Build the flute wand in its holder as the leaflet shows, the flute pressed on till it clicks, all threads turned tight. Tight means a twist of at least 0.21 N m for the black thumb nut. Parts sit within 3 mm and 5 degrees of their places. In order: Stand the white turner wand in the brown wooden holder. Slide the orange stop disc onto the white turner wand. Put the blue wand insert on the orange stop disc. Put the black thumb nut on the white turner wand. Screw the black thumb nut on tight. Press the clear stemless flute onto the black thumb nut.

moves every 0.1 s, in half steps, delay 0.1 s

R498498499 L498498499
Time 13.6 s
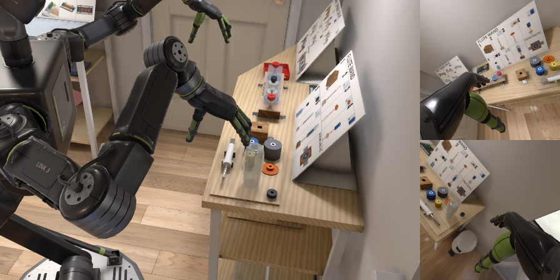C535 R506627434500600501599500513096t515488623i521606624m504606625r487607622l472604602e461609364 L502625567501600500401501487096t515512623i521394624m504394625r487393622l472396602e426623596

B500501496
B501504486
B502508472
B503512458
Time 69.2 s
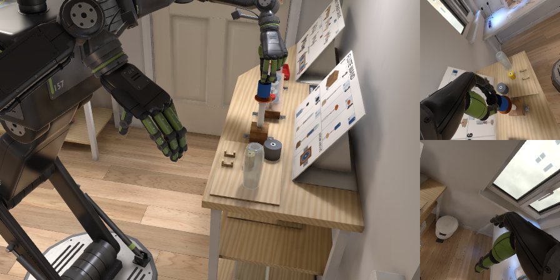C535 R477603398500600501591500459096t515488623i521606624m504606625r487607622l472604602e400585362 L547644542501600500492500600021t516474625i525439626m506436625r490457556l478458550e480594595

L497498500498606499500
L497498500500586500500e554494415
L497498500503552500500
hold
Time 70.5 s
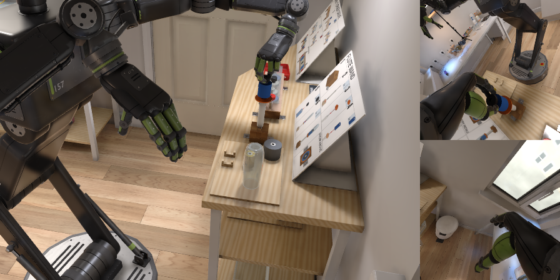C535 R477603398500600501591500459096t515488623i521606624m504606625r487607622l472604602e400585362 L547645542500600499567500574024t515476625i525438626m506435625r490457556l478458550e495594575

L497496500501472498500t500507499i501487499m500490499r500501502l500501501
L496494499501446498500i499488499m500491500r500500504l500502505
L496494499500418500500t500502499i499493499m500496500r500501504l500501504
L496494499498396499500t500499500r500503504l501502504
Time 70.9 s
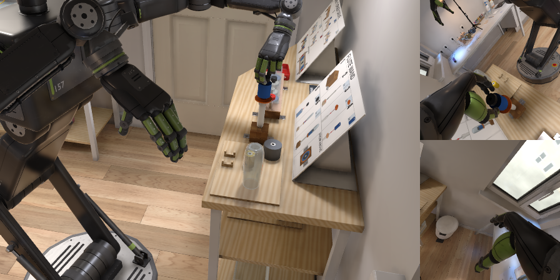C535 R477603398500600501591501459096t515488623i521606624m504606625r487607622l472604602e400585362 L547644542501600500544499590040t515482624i525426625m506426625r490458559l478460553e492594581

L496494499498390499500t500498500i499501500r500502504l501501504e426502581
L495494496498394499500m500501500r500502503l501501504
L497496495498404499500r500500502
L499496494498410499500r500500502
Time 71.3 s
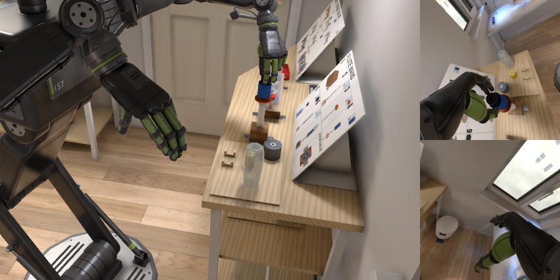C535 R477603398500600501591500459096t515488623i521606624m504606625r487607622l472604602e400585362 L547644542500600501468500595038t515480624i524427625m506427625r490460564l479461558e477595597

L499496494498414499500l500500501
L498498496498416499500r500500502
L497498497498418499500
L498496499498416499500
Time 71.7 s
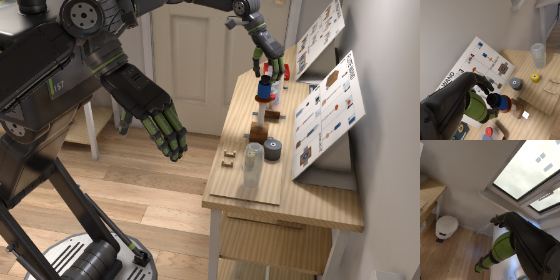C535 R477603398500600501591501459096t515488623i521606624m504606625r487607622l472604602e400585362 L547644541501600500414501551038t515480624i523427625m506427625r490460566l479461559e469597604

L500496497500412500500
L503496497500410500500e534482474
L501498498500400500500
L500496500500392500500
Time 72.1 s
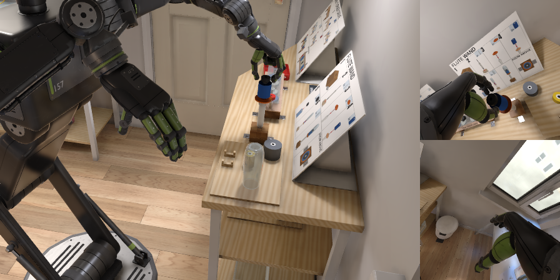C535 R477603398500600501591500459096t515488623i521606624m504606625r487607622l472604602e400585362 L548644541501600499401500486038t515480624i523427625m506427625r490460566l479461560e475594599

L500498500502386501500e574468426
L500498500502386501500
L500496500502386501500
L499500502500384503500e561488410
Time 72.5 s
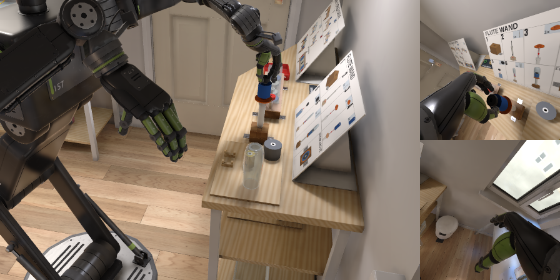C535 R477603398500600501591501459096t515488623i521606624m504606625r487607622l472604602e400585362 L548644541501600499444500417038t515480624i523427625m506427625r490460566l479461560e489589583

L496500502500384503500e551474410
L495498503500386503500e541466412
L496496502502386501500e531466414
L496498502502386501500e526488423
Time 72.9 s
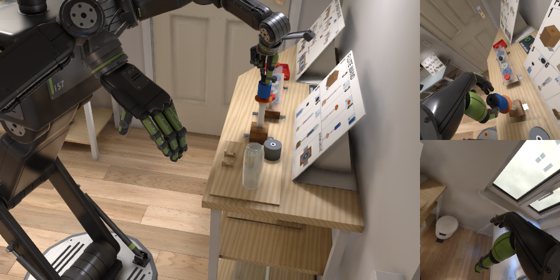C535 R477603398500600501591500459096t515488623i521606624m504606625r487607622l472604602e400585362 L548644541500600499525499403038t515480624i523427625m506427625r490460566l479461560e498583566

L497498500500398500500e521504440
L496502502500414500500e514504455
L497500503500446500500
hold
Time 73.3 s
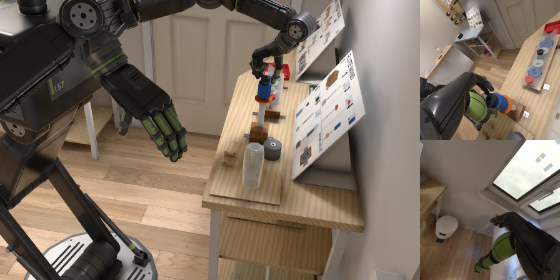C535 R477603398500600501591500459096t515488623i521606624m504606625r487607622l472604602e400585362 L548645542500600500577499436038t515480624i523427625m506427625r490460566l479461560e501584556

hold
L496498499500500500500
hold
Lt500497500i500502500m500503500
Lt500496500i500504500m500504500
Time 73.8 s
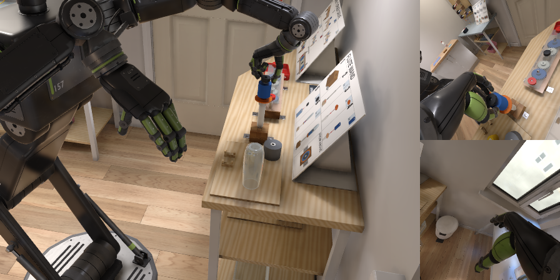C535 R477603398500600501591500459096t515488623i521606624m504606625r487607622l472604602e400585362 L548645541500600500578499437038t515480624i523427625m506427625r490460566l479461560e501584556

L496498502m500504500
Lt500496500i500504500m500504500
L497496503498502499500i500504500m500504500
Lt500497500i500504500m500504500
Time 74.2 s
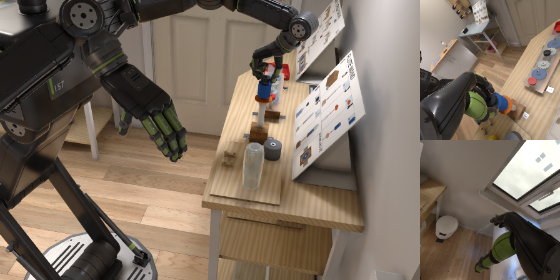C535 R477603398500600501591501459096t515488623i521606624m504606625r487607622l472604602e400585362 L548645542500600499577499437027t515475624i523433625m506433625r490460566l479461560e501584557

L497498500500504500500t500501500i500504500m500500501
L498498499500522500500i500504500m500499500
L498496499500548500500i500504500
L498496499501576498500i500504500e488474521
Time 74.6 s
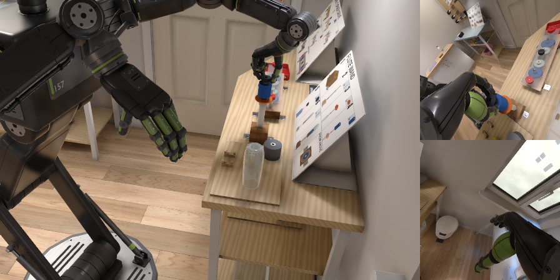C535 R477603398500600501591501459096t515488623i521606624m504606625r487607622l472604602e400585362 L548645542500600499569499428026t515476624i524436625m506433626r490460566l479461560e501583557

L497496500501600498500i500504500
L496496499500610500500i500504500
L496496499500612500500i500505500e469482560
L497498497500614500500i500505500
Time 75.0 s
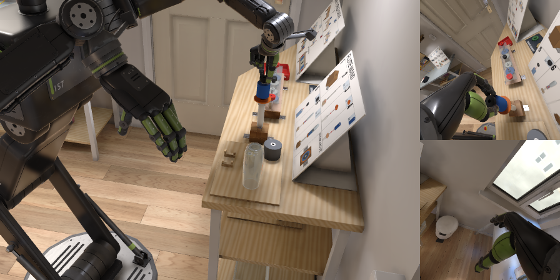C535 R477603398500600501591501459096t515488623i521606624m504606625r487607622l472604602e400585362 L548644541501600499492499400024t515476624i524442625m506433625r490460566l479461560e495577569

L497498497500614500500i500505500e460524584
L497500497500612500500i500505500e454550594
L496500499500612500500t500493499i499503499m500503499r500499499e445558592
L494498501501612498500t501485497i498505497m500507498r500500497l500499498
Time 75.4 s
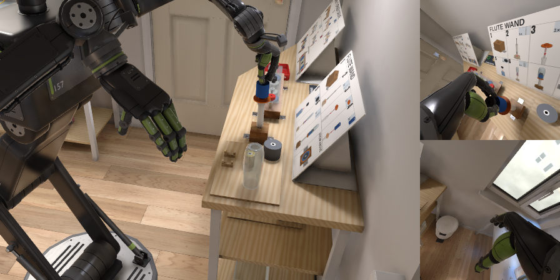C535 R477603398500600501591501459096t515488623i521606624m504606625r487607622l472604602e400585362 L548644540500600500420500439020t516475624i524447626m506433625r490460566l479461560e485585588

L493498502498614499500t501478493i498508495m500510496l501500497
L494496501498606499500t500482494i498507496m500510496r500500497l501500497
L496496502498598499500t499484495i499507498m499512496r500500497l501500497
L499498504498590499500t499486496m499510497r500500497
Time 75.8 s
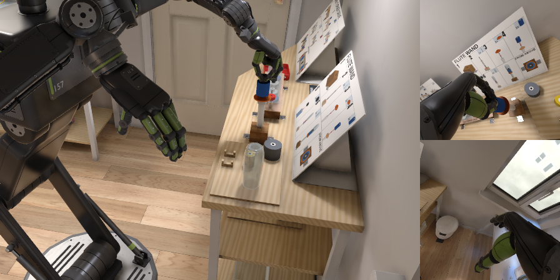C535 R477603398500600501591500459096t515488623i521606624m504606625r487607622l472604602e400585362 L547644540501600500400500506004t519464622i522453622m507437624r490460563l479461556e474592600

L501498506498584499500t498486495i499506499r500500497l500500498
L499498507499582502500t497485495i498507498m500508497r500500497l500500498
L501498508499580502500t497485494i498508497m500508497l500500498
L501498508499580502500t497485495i498510497m500507498r499499498l500499498
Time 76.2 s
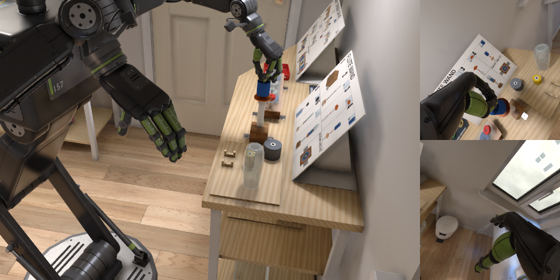C535 R477603397500600501591500459096t515488623i521606624m504606625r487607622l472604602e400585362 L547644540501600500428500570000t521461622i523452624m506444623r491460559l479461553e470596603

L501498508499580502500t497485494m500507498
L502498510499586502500t496485494i497512495l500499499
L502498510499596502500t496484494m500507498r500499499l500499499
L504498508499604502500m499508497
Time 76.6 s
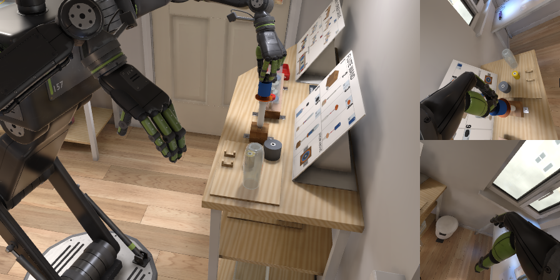C535 R477603397500600501591500459096t515488623i521606624m504606625r487607622l472604602e400585362 L546644541501600501485499599000t522460622i527452625m506444623r490459557l479459552e478593596

L504498508499610502500i493511495r500499499l500499499
L502500507499606502500t496483493m499509496r500499499
L502502504499592502500r500498499
L502502501499566502500i496513494
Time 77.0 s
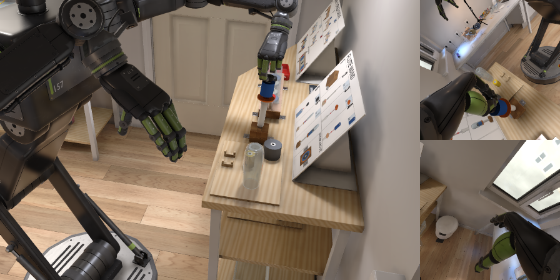C535 R477603398500600501591500459096t515488623i521606624m504606625r487607622l472604602e400585362 L546644542502600500550499586000t522459622i523450625m505446623r490458556l478458551e490593584

L503502497499532502500
L503502497i496514494
hold
hold
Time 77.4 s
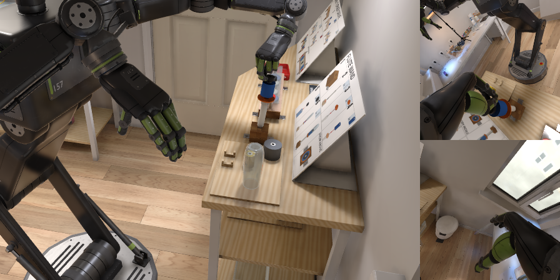C535 R477603398500600501591500459096t515488623i521606624m504606625r487607622l472604602e400585362 L546644542501600499568500573000t522458622i526450626m505447623r490457556l478458551e495594576

L500498500500500500500
hold
hold
hold
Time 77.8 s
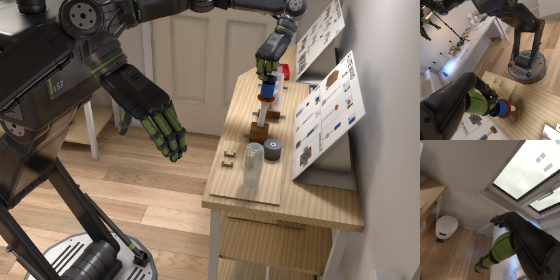C535 R477603398500600501591500459096t515488623i521606624m504606625r487607622l472604602e400585362 L546644542501600500569499573000t522459622i527451625m505447623r490457556l478458551e495593576

Lt496486494i494511495m500505498
Lt495497499i497502499m501496501r500502502l501501502
Lt494514502i498486501m501485502r500502506l501502506
Lt493523502i500476501m501480502
Lt492525502i499479500m500484501r500501504
Lt491522501i498488499r500500502l500500502
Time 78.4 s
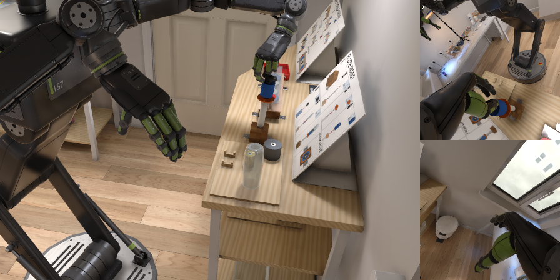C535 R477603398500600501591500459096t515488623i521606624m504606625r487607622l472604602e400585362 L547645543502600500569499573031t519475624i526430627m506429625r490459562l479460557e495593576

Lt492514500r500500502l500500502
Lt499501500r500500502
Lt502495501r500500502l500500502
Lr500500502
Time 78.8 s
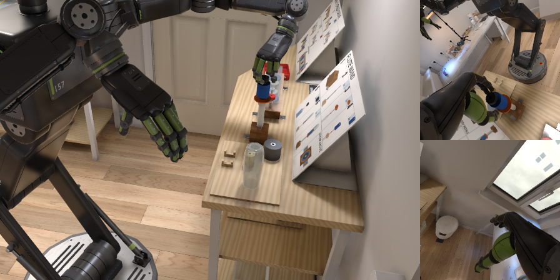C535 R477603398500600501591501459096t515488623i521606624m504606625r487607622l472604602e400585362 L547645542501600499569500573044t513485624i523427625m506426625r490459564l479460558e495593576

hold
Lt501498500
hold
Ll500501500
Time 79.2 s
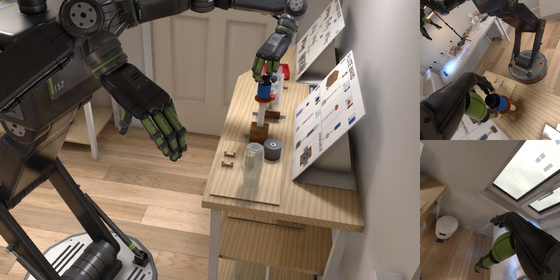C535 R477603398500600501591500459096t515488623i521606624m504606625r487607622l472604602e400585362 L547645542501600499568500573039t515480625i523426625m506426625r490459566l478460560e495593576

hold
Lt500499500i500501500m500501501
L498498496500498500500
L502500494502496501500m500501500
L501500496502496501500
L497498497500488500500
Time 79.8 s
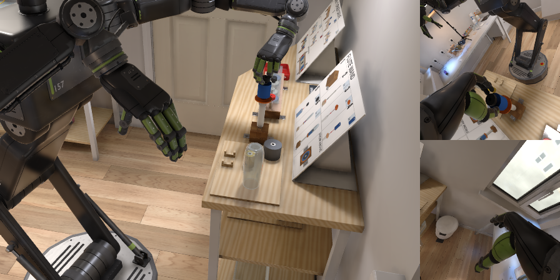C535 R477603398500600501591500459096t515488623i521606624m504606625r487607622l472604602e400585362 L547645542500600500567500574037t515479625i523427625m506427625r490459566l478461560e495594575

L496496499500464500500
L496494499500436500500
L496492499501410498500
L496492499501396498500e432498584
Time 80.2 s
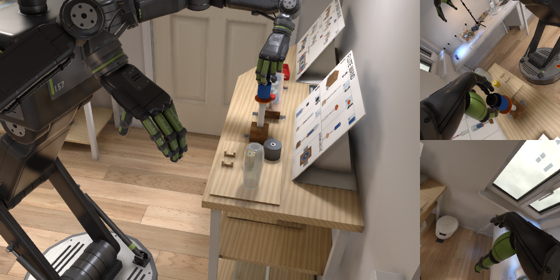C535 R477603398500600501591501459096t515488623i521606624m504606625r487607622l472604602e400585362 L547645541500600501529499596037t515479625i523427625m506427625r490459566l478461560e488594586

L496494499498392499500
L495496496497396497500
L498496496498404499500
L499498494498412499500
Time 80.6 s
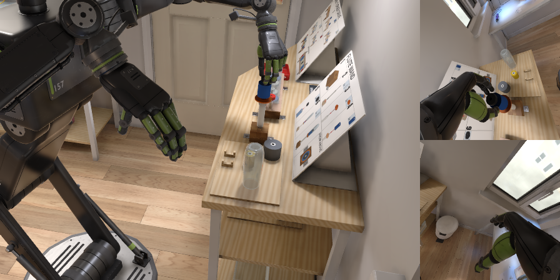C535 R477603398500600501591500459096t515488623i521606624m504606625r487607622l472604602e400585362 L547644541500600501463500593037t515479625i523427625m506427625r490459566l478461560e476595598

L499498494498416499500
L498498496498418499500
L498496499500418500500
L498496499500414500500
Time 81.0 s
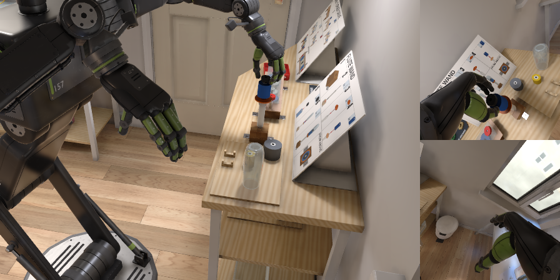C535 R477603398500600501591501459096t515488623i521606624m504606625r487607622l472604602e400585362 L547644541500600500412500547037t515479625i523427625m506427625r490459566l478461560e469597603

L500496497500412500500
L501496498501406498500e538476469
L501498498501398498500
L501496498500390500500
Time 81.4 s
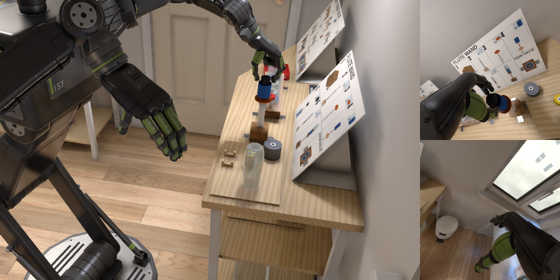C535 R477603398500600501591500459096t515488623i521606624m504606625r487607622l472604602e400585362 L548644541501600499401501490037t515479625i523427625m506427625r490459566l478461560e474595600

L500498500502386501500
L500498500502384501500e572472412
L499498502502384501500
L497496503502386501500e555488413
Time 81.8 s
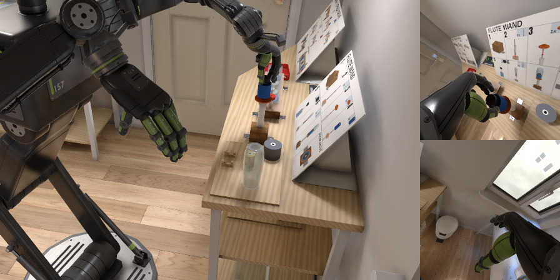C535 R477603398500600501591501459096t515488623i521606624m504606625r487607622l472604602e400585362 L549644541501600499449500414037t515479625i523427625m506427625r490459566l478461560e491588581

L496500502500384503500e547476411
L496500502500384503500e538466410
L496496502502384501500e530482419
L496496502502388501500e524496429
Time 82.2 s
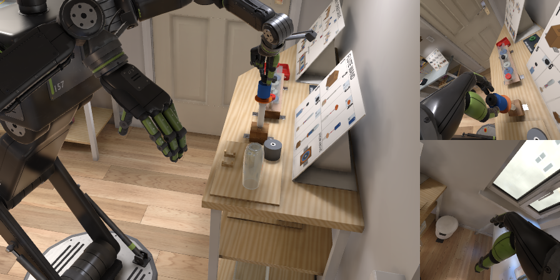C535 R477603398500600501591501459096t515488623i521606624m504606625r487607622l472604602e400585362 L548644541501600499532499405037t515479625i523427625m506427625r490459566l478461560e499584564

L496500502500402500500e518500443
L497500503500424500500e510502459
L496500502500458500500
L497498500500486500500
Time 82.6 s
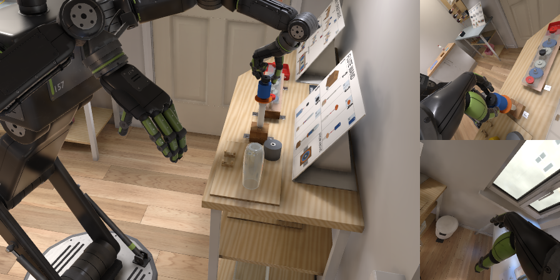C535 R477603398500600501591501459096t515488623i521606624m504606625r487607622l472604602e400585362 L548645541500600500578500437037t515479625i523427625m506427625r490459566l478461560e501584556

hold
hold
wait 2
L496498502
L495498503
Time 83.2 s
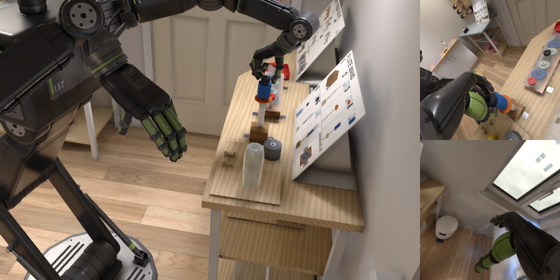C535 R477603398500600501591500459096t515488623i521606624m504606625r487607622l472604602e400585362 L548645541500600500578500438037t515479625i523427625m506427625r490459566l478461560e501584556

hold
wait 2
Lt500494500i500505500m500505500
hold
L497498500498502499500t500494500i500505500m500505500
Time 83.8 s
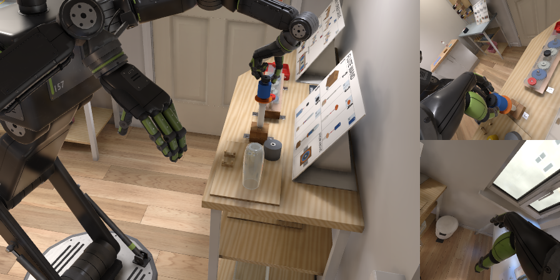C535 R477603398500600501591501459096t515488623i521606624m504606625r487607622l472604602e400585362 L548645542500600500578500438031t515476625i523430626m506430625r490459566l478461560e501584556

Lt500494500i500505500m500505500
L497498500500502500500t500499500i500505500m501500500
L497498500500506500500i500505500
L498498499500528500500t500493498i500502499m500503499
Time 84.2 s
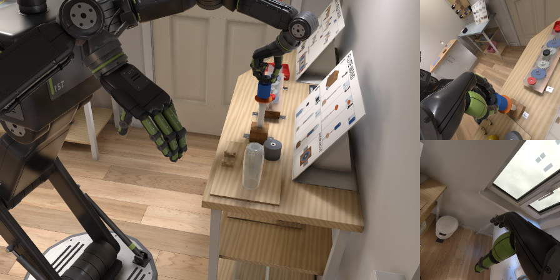C535 R477603398500600501591500459096t515488623i521606624m504606625r487607622l472604602e400585362 L548645542501600499577499437025t515473625i524435626m506433626r490459566l478461560e501584557

L498496499500554500500t501484496i499505498m499507498r500500498l501499498e492480509
L498496499501582498500t501484496m499507498r500500497
L497494500501602498500t500483495i499507498m500508497l501499497
L497494500500612500500t500482495i499509498m500509497r500500497e474474554
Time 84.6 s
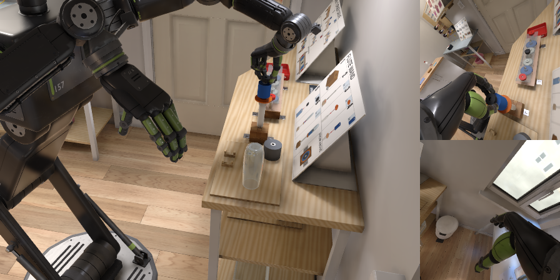C535 R477603398500600501591501459096t515488623i521606624m504606625r487607622l472604602e400585362 L548645541501600499549499413022t516472625i523435625m506433625r490459564l479461558e499580560

L497496500500612500500t500480493i499510497m500510496r500500497l500500498
L497496497500612500500t501478493i499511497m500512496l500500498e464504576
L495496496500614500500t501477492i498511496r500500497l500500498e458534589
L495496496500614500500l500499498e451550594
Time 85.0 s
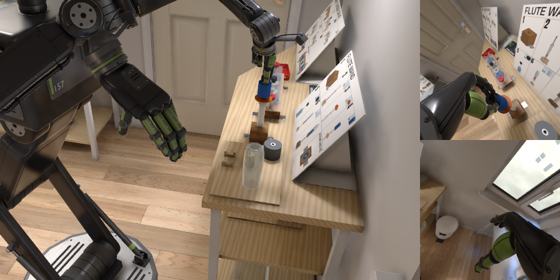C535 R477603398500600501591501459096t515488623i521606624m504606625r487607622l472604602e400585362 L548645541500600499458499409021t516471624i524436625m506433625r490459560l479460555e490580580

L496496499500612500500t500477492r500499497l500499498
L496496499498612499500
L496496499498612499500m499512495l500499498
L494496501498606499500i499511497r499499498
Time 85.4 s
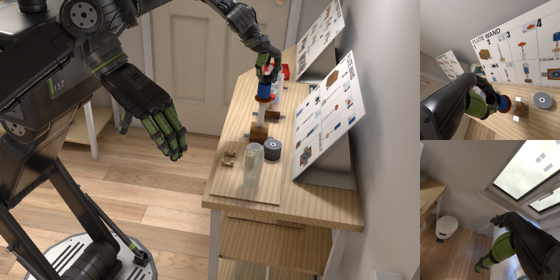C535 R477603398500600501591501459096t515488623i521606624m504606625r487607622l472604602e400585362 L548645540500600500404500471021t516471624i523436625m507433625r490459557l479459553e477590597

L496496502498596499500
L497496500498588499500
L497496500498584499500
L497496500498580499500
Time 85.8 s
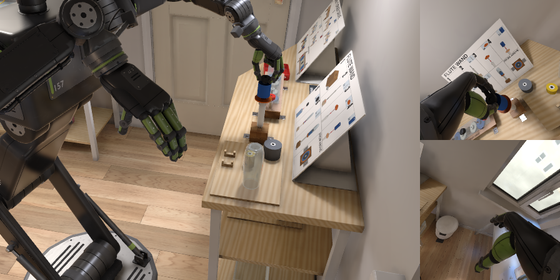C535 R477603398500600501591500459096t515488623i521606624m504606625r487607622l472604602e400585362 L547645541501600500408500540021t516471624i524436625m506434625r490458556l478458551e469595603

L499496502500578500500
L497496500500580500500
L497496500500582500500
L496496502500590500500
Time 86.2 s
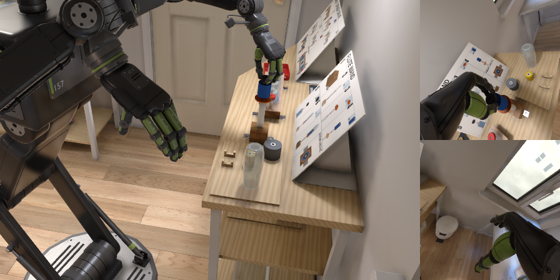C535 R477603398500600501591500459096t515488623i521606624m504606625r487607622l472604602e400585362 L547645541501600500440500580021t516471624i524436625m506434625r490458556l478458551e471595602

L496496502500598500500
L497496500500608500500
L497496500500612500500
L498498499500606500500t499477492r500499500
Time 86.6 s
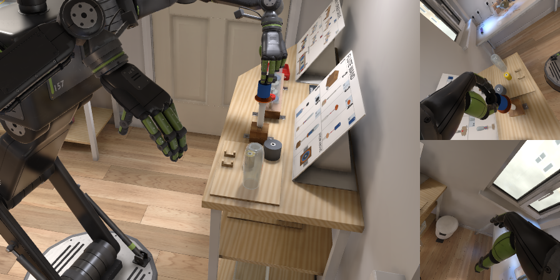C535 R477603398500600501591500459096t515488623i521606624m504606625r487607622l472604602e400585362 L547645542501600500506500600021t516471624i524436625m506434625r490458556l478458551e483593592

L497500500500592500500
L497500500500564500500
L494498501503530500500
Lt499481494i499509497m500510496
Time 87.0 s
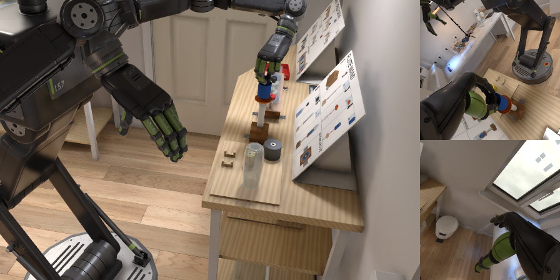C535 R477603398500600501591501459096t515488623i521606624m504606625r487607622l472604602e400585362 L547645542501600498566501575021t515471624i524436625m506433625r490457556l478458551e495594576

hold
Lt500481494
Lt501482494
L498496499500498500500t500491498i499504499m500505498
